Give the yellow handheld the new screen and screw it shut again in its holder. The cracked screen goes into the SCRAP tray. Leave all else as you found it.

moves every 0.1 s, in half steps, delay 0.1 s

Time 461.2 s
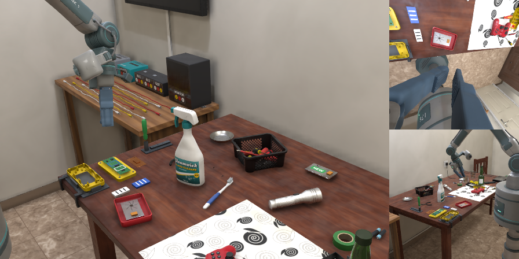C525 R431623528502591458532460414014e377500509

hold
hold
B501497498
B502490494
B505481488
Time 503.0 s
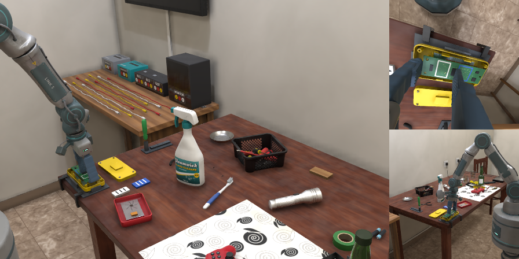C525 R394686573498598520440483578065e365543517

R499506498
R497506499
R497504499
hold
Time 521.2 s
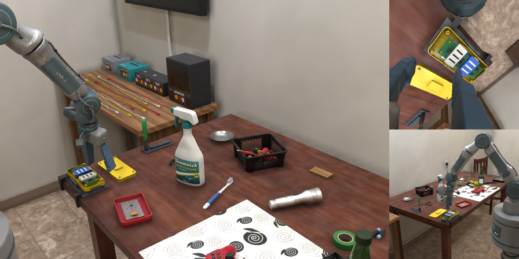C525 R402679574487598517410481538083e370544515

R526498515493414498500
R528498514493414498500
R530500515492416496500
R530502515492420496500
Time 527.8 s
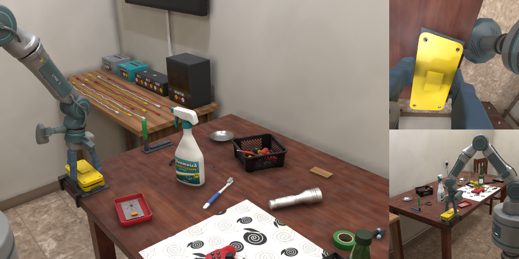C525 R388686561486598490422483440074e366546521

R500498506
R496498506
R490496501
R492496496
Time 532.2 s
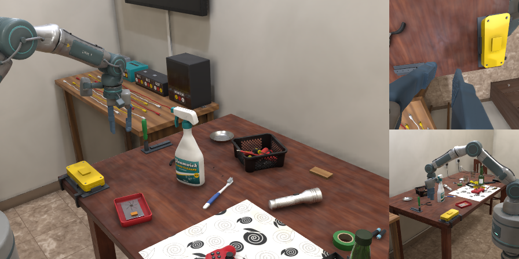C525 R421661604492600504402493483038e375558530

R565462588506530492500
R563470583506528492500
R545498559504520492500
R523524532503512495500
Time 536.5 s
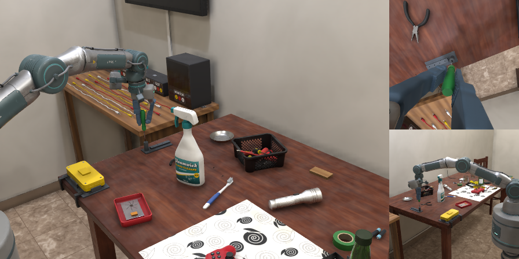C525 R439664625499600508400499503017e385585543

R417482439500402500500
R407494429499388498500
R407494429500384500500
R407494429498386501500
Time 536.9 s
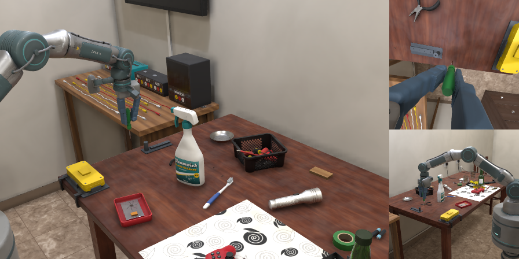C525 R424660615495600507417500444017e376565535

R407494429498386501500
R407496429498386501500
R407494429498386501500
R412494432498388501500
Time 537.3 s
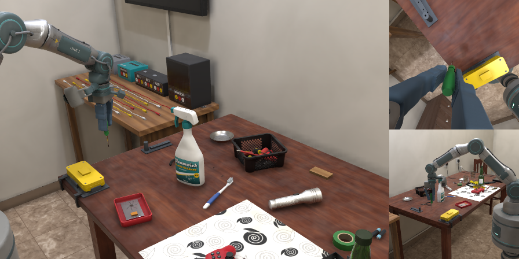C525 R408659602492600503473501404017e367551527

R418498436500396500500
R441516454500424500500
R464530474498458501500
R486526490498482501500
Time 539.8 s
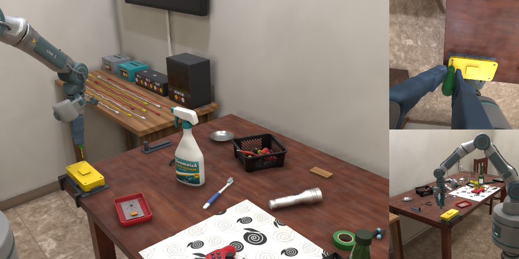C525 R388665588492600497538500408017e358544522

R494506500500548500500
R496506499
R497504499
R499504498500500500500
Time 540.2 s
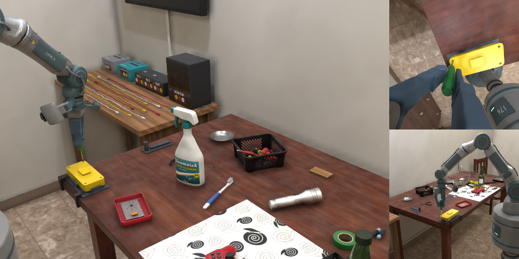C525 R387667588491600500504501400017e358543522

hold
hold
R494500500499546498500
R490500503499592498500
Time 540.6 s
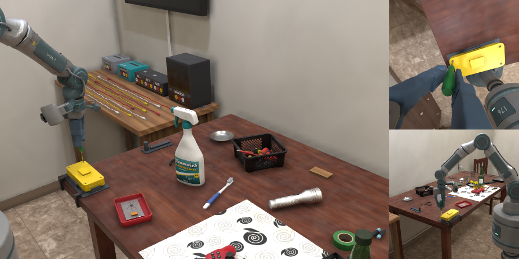C525 R387667588491600500502501400017e358544522

R489500506500618500500
R492500507501620502500
R494500508501620502500
R497500509500618500500
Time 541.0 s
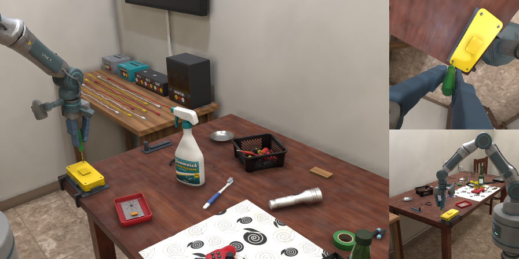C525 R386667589495600506429501430017e357542520

R499500509500618500500
R501500508502620499500
R502500508502620499500
R504500507502620499500
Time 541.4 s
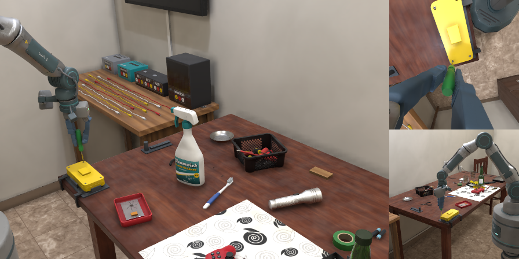C525 R386667591501600508400501505017e355542521

R508500504500620500500
R509500501502620499500
R508500499502618499500
R508500498502618499500
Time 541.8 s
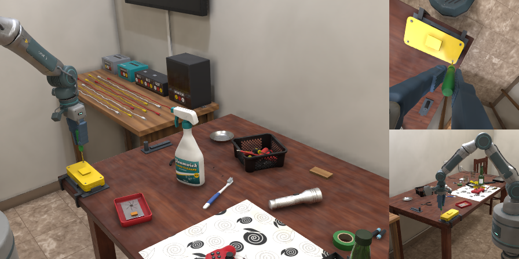C525 R388667593506600504437501578017e354543522

R509500495500620500500
R508500493499620498500
R506500492499620498500
R505500490499620498500
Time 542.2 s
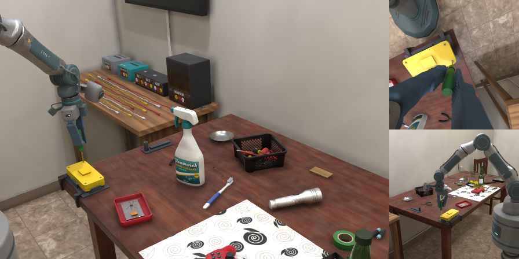C525 R390667592507600499505500600017e355544524

R503500489500620500500
R501500489498618501500
R498500488497618499500
R496500489497620499500
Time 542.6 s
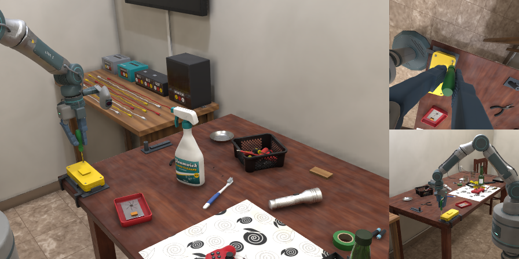C525 R391668590503600493583501555017e356546525

R494500487500620500500
R494498489500610500500
R496492493
R498486501498502501500
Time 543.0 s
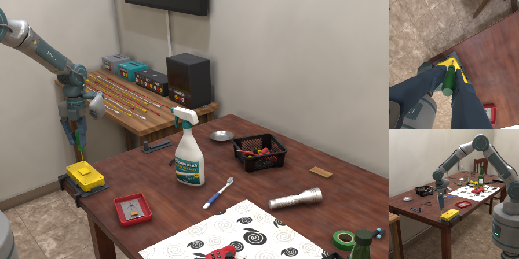C525 R390668588498600493598501480017e358546525

R499486504498440501500
R502490506500400500500
R501494508502380499500
R499492509502378499500
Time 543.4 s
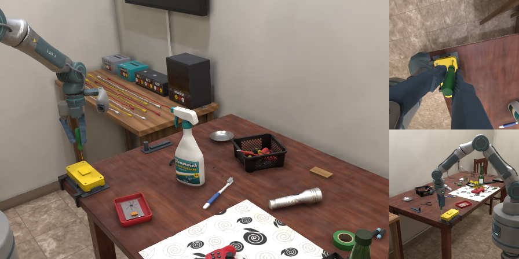C525 R390666590501600492597501526017e357546525

R496492508502378499500
R494492508502376499500
R492492507502376499500
R491494505502376499500
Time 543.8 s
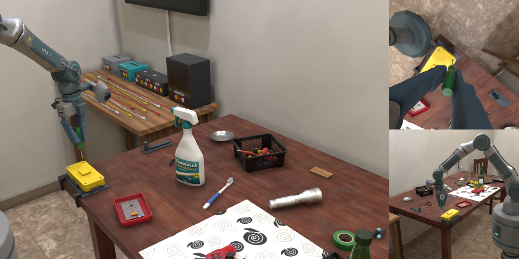C525 R390665591506600495552501585017e355544524

R490496501503376501500
R490496501501376502500
R489496499500376500500
R489496497500376500500
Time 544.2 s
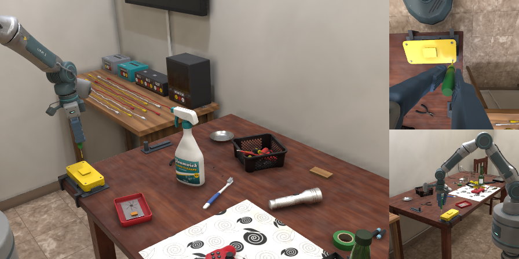C525 R388664592508600503458500591017e353542522

R487498494501376502500
R489496493501376502500
R493496492500376500500
R494498489500376500500
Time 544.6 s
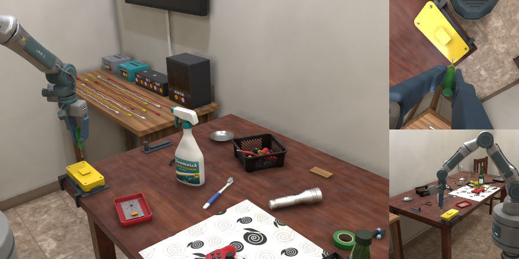C525 R386664592503600508403500526017e354541519

R496498487500376500500
R496498489500376500500
R499496490500376500500
R501498489500376500500
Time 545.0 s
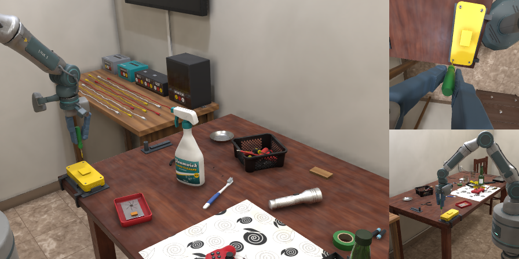C525 R386664590496600508418501443017e355540518

R504498488500374500500
R506498492500374500500
R506498494499376498500
R506498494499384498500
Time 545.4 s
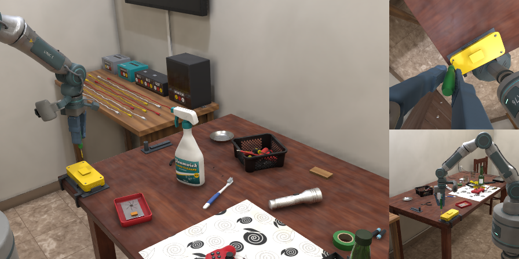C525 R387665588491600502492501400017e357542520

R503496495499424498500
R501496497
R499496498500494500500
hold
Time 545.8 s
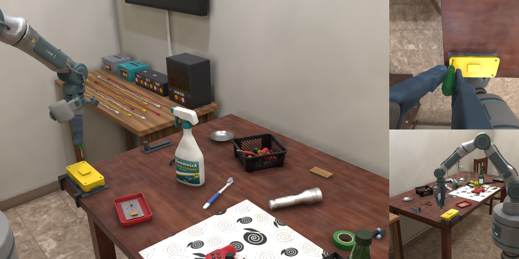C525 R388664588492600498535501406017e358543521

R497498499
hold
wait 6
R497504499502498499500
R499510498502496499500
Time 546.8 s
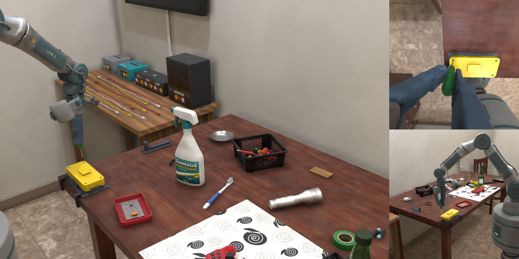C525 R388665588492600498536501407017e358543521

R499512496500496500500
R499508498
R497504499
R497502499
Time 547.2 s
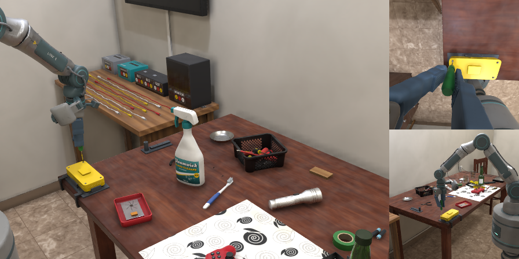C525 R388667587492600498538501407017e359544522

hold
R497500499
hold
hold
R494500500500550500500
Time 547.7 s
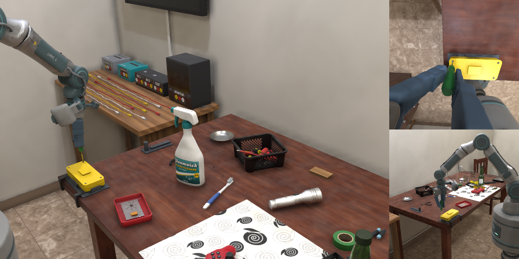C525 R388668588492600498538501407017e359544523

R488500502500600500500
R487500504500626500500
R487500506500626500500
R490500508501628502500
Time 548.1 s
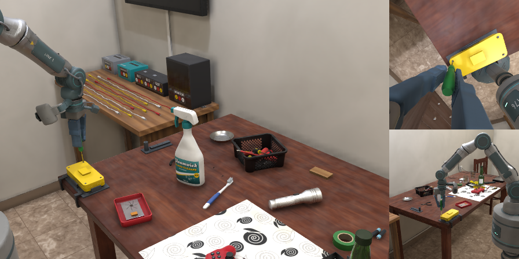C525 R386668588493600503473501404017e358543521

R492500509503628501500
R497500509503628501500
R499500509500628500500
R501500508500628500500
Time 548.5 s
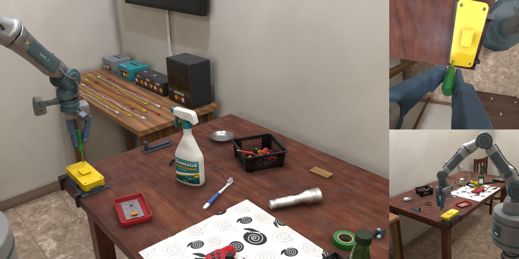C525 R386668590498600508408501461017e356542520

R502500508502626499500
R506500504502626499500
R508500504503626501500
R509500501502628499500
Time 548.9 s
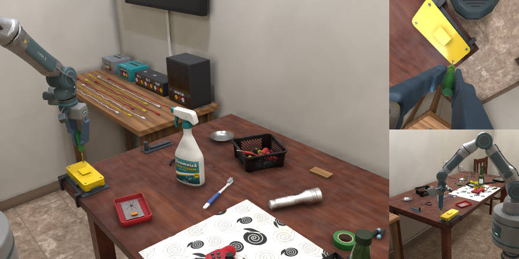C525 R387668592505600506412501547017e354542521

R508500499500628500500
R510500497500628500500
R509500495500626500500
R508500491499628498500
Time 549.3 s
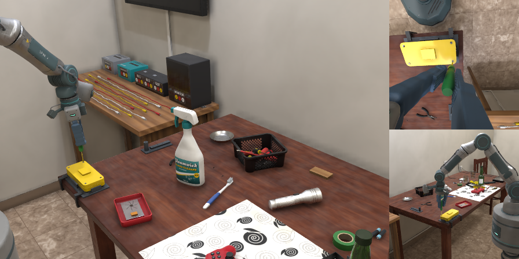C525 R389668592507600501482501598017e354544524

R505500490499628498500
R504500488499628498500
R502500487499626498500
R500500487500626500500
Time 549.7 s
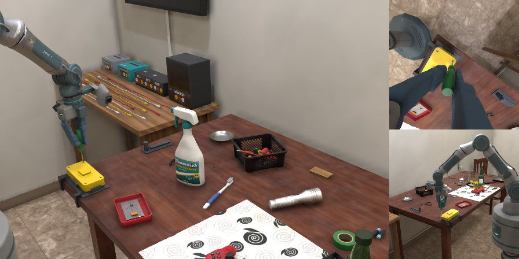C525 R390668591505600494565501576017e356545525

R498500486498628501500
R496500487498628501500
R492498490498618501500
R494492494
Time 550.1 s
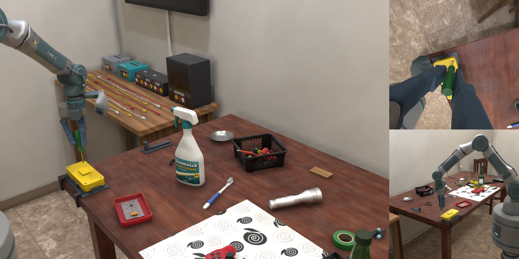C525 R390668589499600493600501497017e358546525

R497486499498504501500
R501484504500440500500
R502490506500400500500
R501492508500380500500
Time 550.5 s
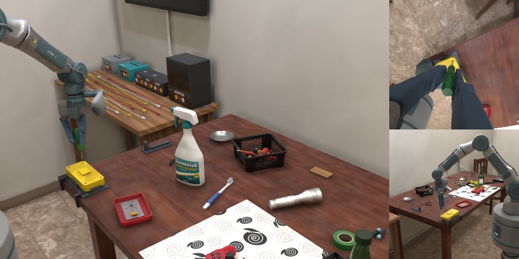C525 R390666589499600492600502505017e358546525

R499494509502378499500
R497492509502376499500
R494494506502376499500
R492494507502376499500
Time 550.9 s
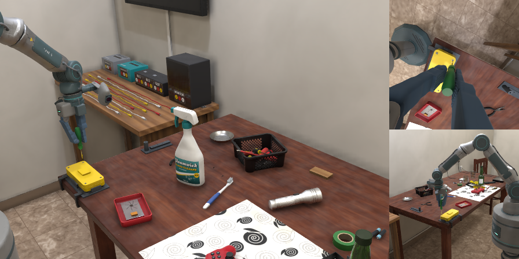C525 R390665591506600494561501579017e356545525

R491494505502376499500
R490494503502376499500
R489496499501378502500
R489496497501378502500
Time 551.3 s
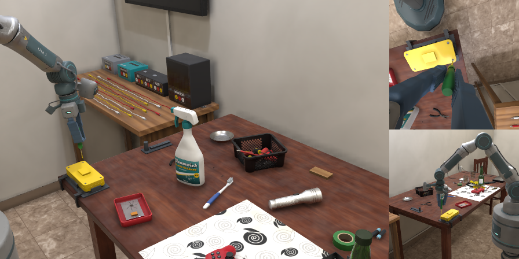C525 R389665592509600501479501598017e353543523

R489496497501376502500
R488496496500374500500
R489498493500376500500
R492498490500376500500
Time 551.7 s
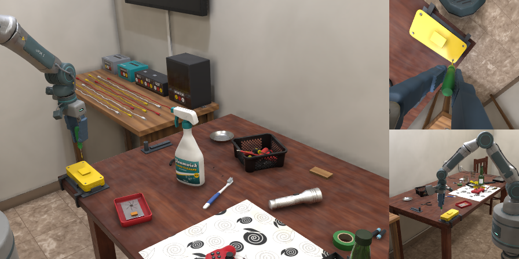C525 R387664592505600507411501546017e353541520

R494498489500376500500
R496496489500376500500
R496496489500376500500
R499496490500374500500
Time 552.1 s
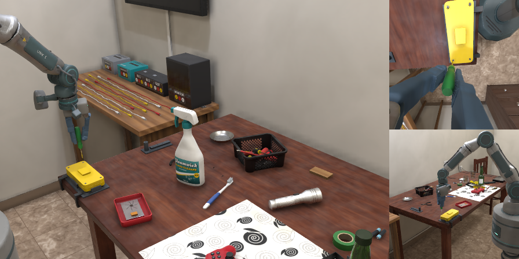C525 R386664590498600509407501463017e354540518

R501498489500374500500
R505498490500376500500
R505498490499376498500
R506498494499376498500
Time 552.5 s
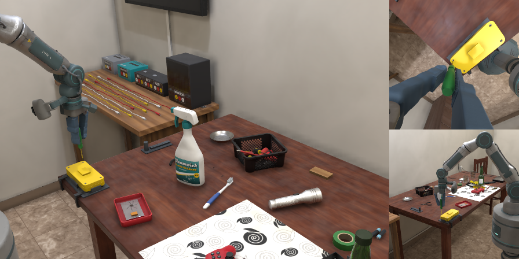C525 R387664588492600504469502405017e357541519

R506498494497384499500
R505498496500424500500
R501496497500468500500
hold
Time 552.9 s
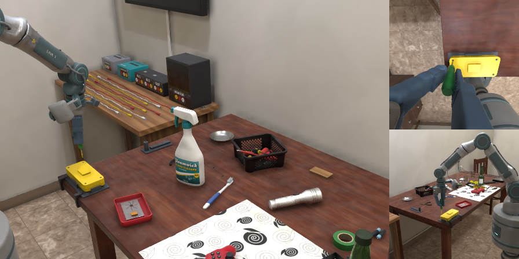C525 R388665588491600498535501406017e358543521

hold
R497498499
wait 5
R497504499502496499500
R497512497502494499500
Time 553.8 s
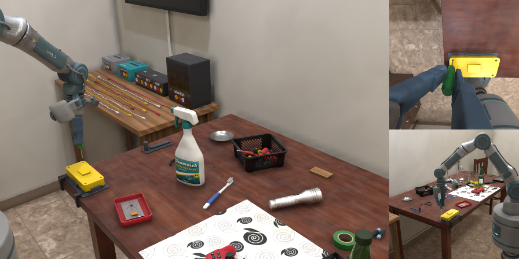C525 R388665588491600498535501406017e358543521

R497512497
R497508499
R497504499
R497504499
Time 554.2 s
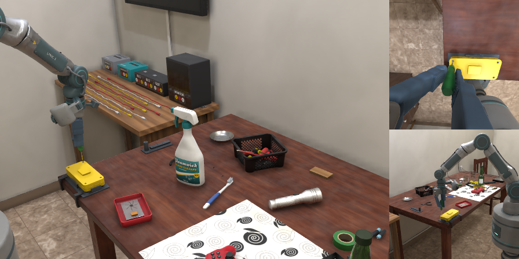C525 R388667588492600498538502407017e359544522

hold
R497500499
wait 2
R492500501500550500500
R488500502500600500500
